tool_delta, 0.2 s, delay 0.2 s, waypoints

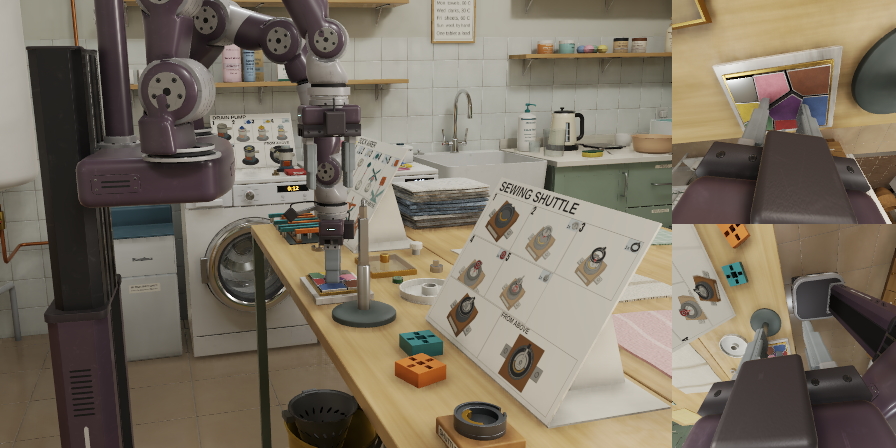R -13 174 1122, -1 100 -1, -97 -1 -25, 51. L -13 419 1406, 0 100 0, -7 0 -100, 41. Base. Camera 461, 0 22 98, 100 2 0

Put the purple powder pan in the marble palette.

R500500500500500500499 L500500500500500500510 B501499499
